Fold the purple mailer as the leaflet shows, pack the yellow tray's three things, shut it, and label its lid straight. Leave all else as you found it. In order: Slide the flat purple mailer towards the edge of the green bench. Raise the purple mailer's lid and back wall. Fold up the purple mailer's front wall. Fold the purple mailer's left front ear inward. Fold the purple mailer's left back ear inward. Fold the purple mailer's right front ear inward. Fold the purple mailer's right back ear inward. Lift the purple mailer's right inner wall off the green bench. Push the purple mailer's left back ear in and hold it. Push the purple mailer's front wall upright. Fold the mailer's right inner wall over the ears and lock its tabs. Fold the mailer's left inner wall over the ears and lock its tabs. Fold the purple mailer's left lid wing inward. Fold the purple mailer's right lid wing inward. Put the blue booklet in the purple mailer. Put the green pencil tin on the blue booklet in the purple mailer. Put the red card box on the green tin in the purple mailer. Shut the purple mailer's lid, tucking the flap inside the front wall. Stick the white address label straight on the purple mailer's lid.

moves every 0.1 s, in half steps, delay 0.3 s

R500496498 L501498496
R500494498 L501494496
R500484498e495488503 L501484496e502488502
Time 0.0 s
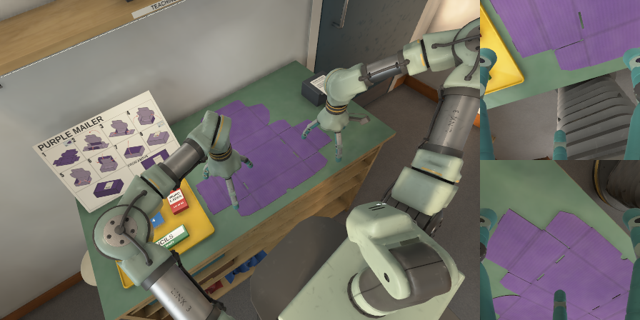C555 R551680391500600500426500433142t500418647i571541647m429541647e608586367 L469668349500600500574500567142t500582647i571459647m429459647e431608289

R501468496e495472503 L500468498e502474502
R501452496e495456503 L500452498e502458502
R501440496e498450502 L501442496e502450502
R501438496e498448502 L499438496e504446501
R498440498e496450501 L499442496e502448502
R498446498e495452503 L498446498e502452502
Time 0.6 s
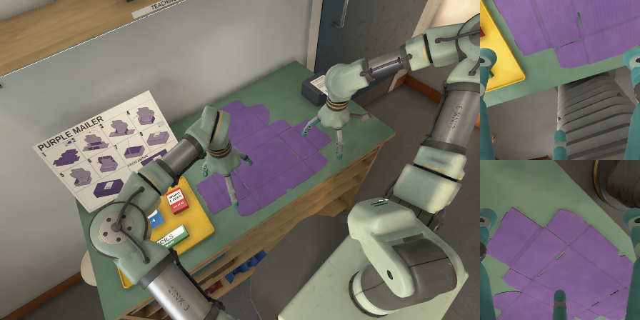C555 R551676391500600500426500433142t500418647i571541647m429541647e608582366 L469664349500600500574500567142t500582647i571459647m429459647e432604289

R498452498e495454505 L500452498e501456504
R501452496e495454505 L500452498e501456504
R501450496e495454505 L501452496e501454504
R501446496e497452504 L501448496e502452502
R501448496e495452505 L499448496e502452502
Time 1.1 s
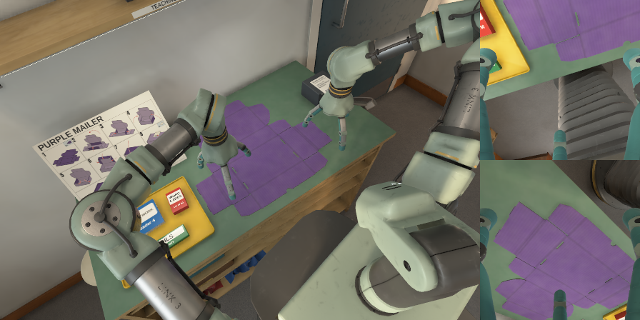C555 R551663391500600500426500433142t500418647i571541647m429541647e608571366 L469651349500600500574500567142t500582647i571459647m429459647e432592289

R500448498e495452505 L499448496e502452502
R500448498e495452505 L499448496e502452502
R500448498e495452505 L500450498e501454504
R501454496e494454509 L500456498e499458504
R501468496e494464511 L501468496e499468506
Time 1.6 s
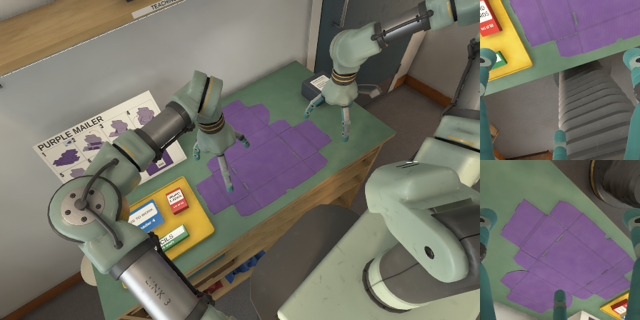C555 R551652391500600500426500433142t500418647i571541647m429541647e608560366 L469640349500600500574500567142t500582647i571459647m429459647e432581289

Re494482511 L501484496
hold
hold
R498494498
hold
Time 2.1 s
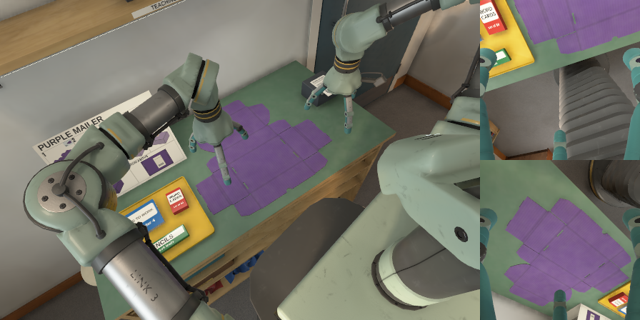C555 R551644391500600500426500433142t500418647i571541647m429541647e608550367 L469632349500600500574500567142t500582647i571459647m429459647e431572289

hold
B499499499
B493492494
B482482485
B471472476
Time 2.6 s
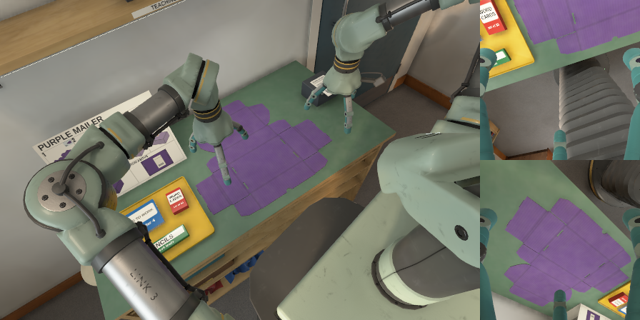C555 R551644391500600500426500433142t500418647i571541647m429541647e608550367 L469632349500600500574500567142t500582647i571459647m429459647e431572289

B463464469
B458459465
B457458464
B461462466
B468468472
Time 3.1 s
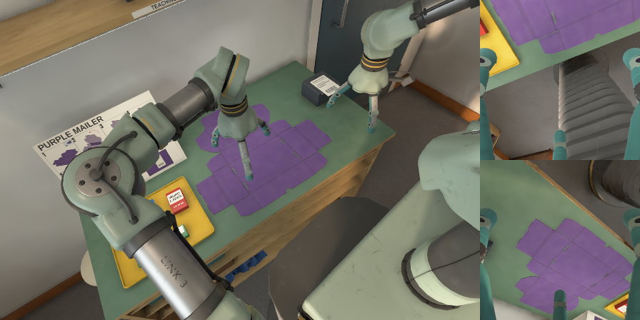C555 R567644389501600500423500436142t500418647i571541647m429541647e630550361 L483633352501600500577500564142t500582647i571459647m429459647e448572295

B477478480
B488489490
hold
hold
hold
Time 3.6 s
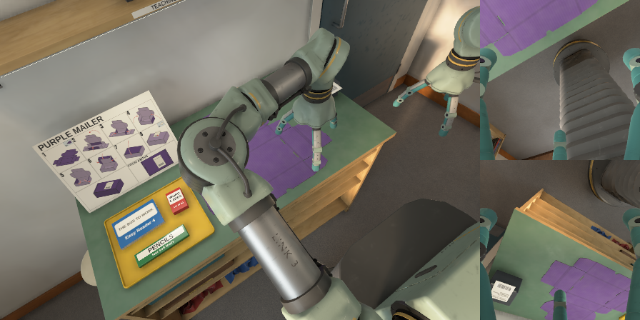C555 R615644382499600500416499446142t500418647i571541647m429541647e665550349 L527632355499600500584501554142t500582647i571459647m429459647e478573302

hold
hold
hold
hold
hold
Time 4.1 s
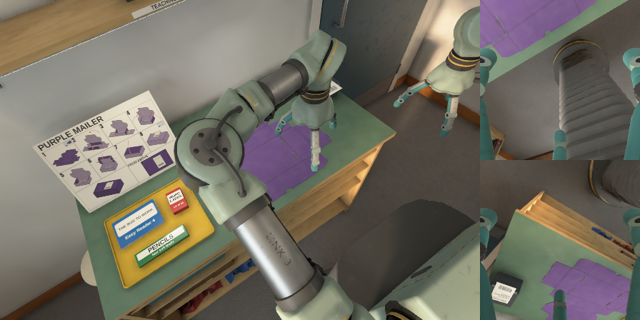C555 R614644382500600499415500447142t500418647i571541647m429541647e667550348 L526633355500600500585500553142t500582647i571459647m429459647e479572303

hold
hold
hold
hold
L502496496 E512501
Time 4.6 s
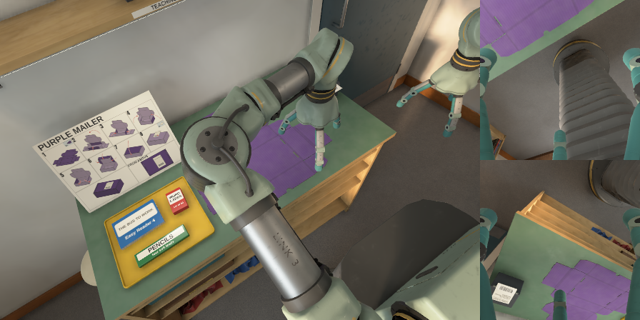C555 R615644382500600500415500447142t500418647i571541647m429541647e667550348 L527632355500600500585500553142t500582647i571459647m429459647e480572303

E538504
E571507
E596509
E603509
E587508
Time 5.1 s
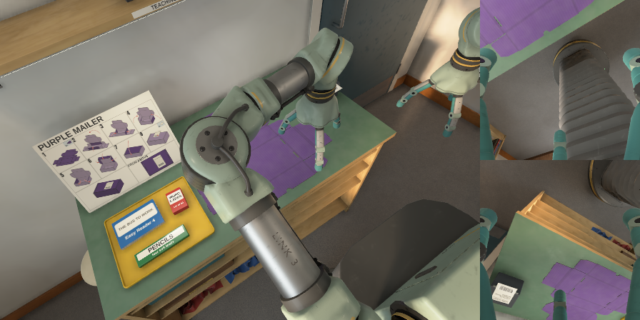C555 R616644382500600500415500447142t500418647i571541647m429541647e667550348 L527632355500600500585500553142t500582647i571459647m429459647e480572303

E556505
hold
hold
hold
hold
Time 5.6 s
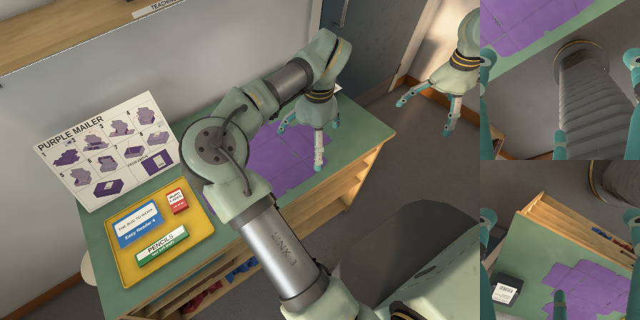C555 R615644382500600500415500447142t500418647i571541647m429541647e667550348 L527632355500600500585500553142t500582647i571459647m429459647e480572303

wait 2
Lt500499501i499500500m501500500
Lt500479508i490505505m509506505
Lt500446510i477511509m522513509
Lt500419500i459520510m539524510
Lt500408476i451524505m547528505
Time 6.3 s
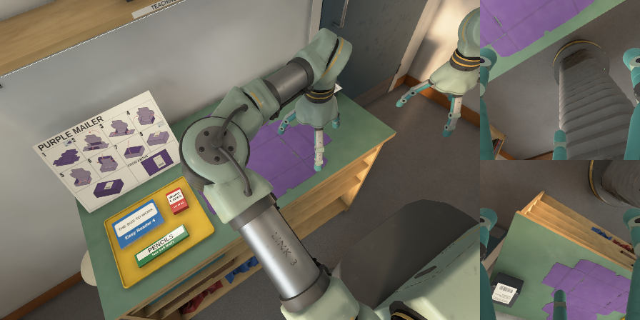C555 R615644382500600500415500447142t500418647i571541647m429541647e667550348 L527632355500600500585500553142t500582647i571459647m429459647e480572303

Li463518501m535521501
hold
Lt500491493
Lt500503502i493505495m506503495
Lt500517512i495506483m506503483
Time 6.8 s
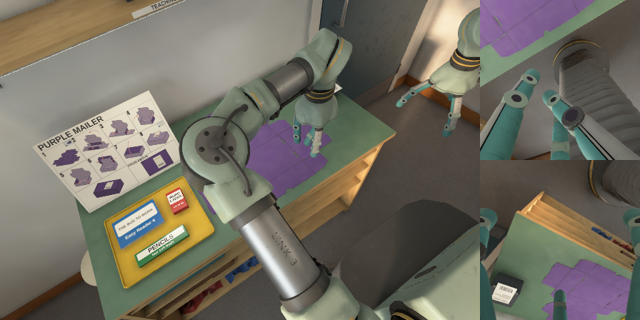C555 R615644382500600500415500447142t500418647i571541647m429541647e667550348 L527632355500600500585500553039t500485644i528480658m470484658e480572303

Lt500524513i501504464m502500465
Lt500522510i507500459m497498459
Lt500520508i508496469m493495473
Lt500514507i502496485
Lt500508503i503498495m497497495
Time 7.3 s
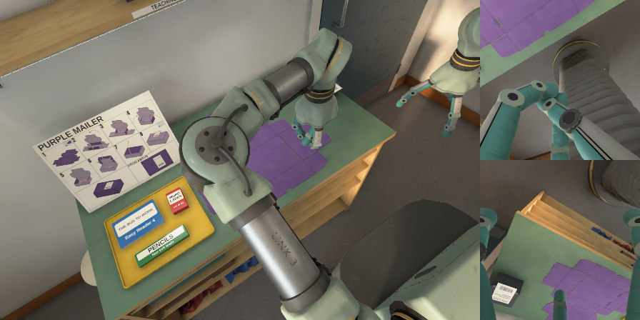C555 R615644382500600500415500447142t500418647i571541647m429541647e667550348 L527632355500600500585500553012t500478639i507493645m491495645e480572303

Lm498499496
R498496496501502503500t500505500i496498500m504498500 L497500493499498494500t500503501
R494494501499506516500t500512500i490494500m510494500 L492508483495492478500t500501500i500500499
R489492507496510533500t500511500i490494500m510494500 L482520472490484456500
R478492519493514557500t500509499i491495499m509495499 L469530464483472430500
